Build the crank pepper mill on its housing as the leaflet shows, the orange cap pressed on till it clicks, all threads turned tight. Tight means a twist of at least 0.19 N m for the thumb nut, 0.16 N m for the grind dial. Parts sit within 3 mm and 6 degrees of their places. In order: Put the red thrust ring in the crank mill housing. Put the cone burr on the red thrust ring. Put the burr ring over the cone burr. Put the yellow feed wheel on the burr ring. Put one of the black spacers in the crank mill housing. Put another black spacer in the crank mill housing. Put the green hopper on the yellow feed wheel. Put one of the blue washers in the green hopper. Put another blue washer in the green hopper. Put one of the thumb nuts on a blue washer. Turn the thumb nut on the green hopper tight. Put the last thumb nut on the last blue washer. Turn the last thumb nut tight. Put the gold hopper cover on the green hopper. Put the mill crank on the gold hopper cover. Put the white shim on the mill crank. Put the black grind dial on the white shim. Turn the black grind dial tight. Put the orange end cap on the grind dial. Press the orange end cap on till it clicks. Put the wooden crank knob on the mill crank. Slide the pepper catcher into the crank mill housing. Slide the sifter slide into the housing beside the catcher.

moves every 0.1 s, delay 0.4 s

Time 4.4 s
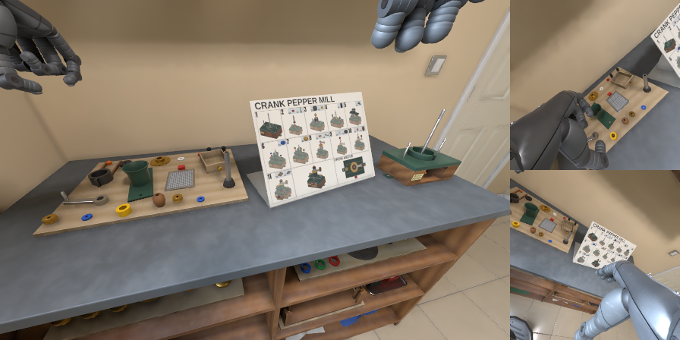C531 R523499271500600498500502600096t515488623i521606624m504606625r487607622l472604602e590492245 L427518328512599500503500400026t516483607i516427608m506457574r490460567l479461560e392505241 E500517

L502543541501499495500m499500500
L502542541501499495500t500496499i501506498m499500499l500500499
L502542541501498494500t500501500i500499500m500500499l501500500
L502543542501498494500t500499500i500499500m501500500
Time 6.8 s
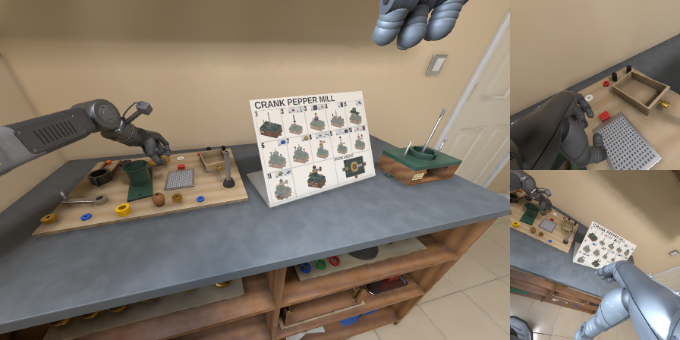C532 R523498270500600498500502600096t515488623i521606624m504606625r487607622l472604602e589492244 L429576384537593504509500400018t517476606i517430607m506457574r490460566l479461560e404535280 E500517

B514504492
B528508484
R500501504499500500500 L500502503 B541512477
B549515473
B552515472
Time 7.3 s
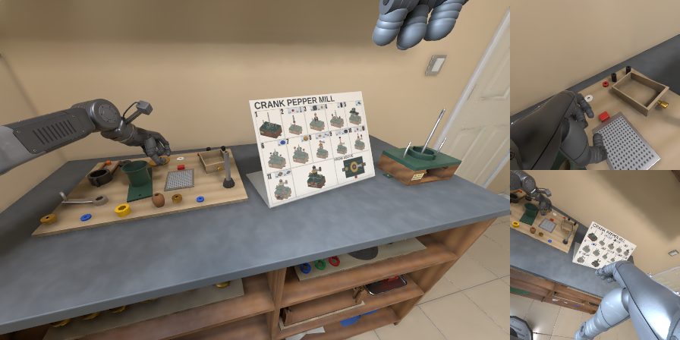C531 R523498270500600498500502600096t515488623i521606624m504606625r487607622l472604602e589492246 L429576384537593504509501400018t517476606i517430607m506457574r490460566l479461560e403536281 E500517

B547513474
B537510479
B523507486
hold
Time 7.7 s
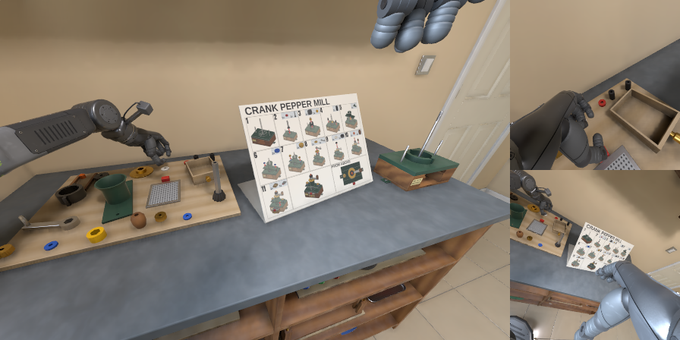C532 R523499271500600497500503600096t515488623i521606624m504606625r487607622l472604602e590492243 L429577384537593504509500400018t517476606i517430607m506457574r490460566l479461560e404536276 E500517

hold
hold
hold
hold
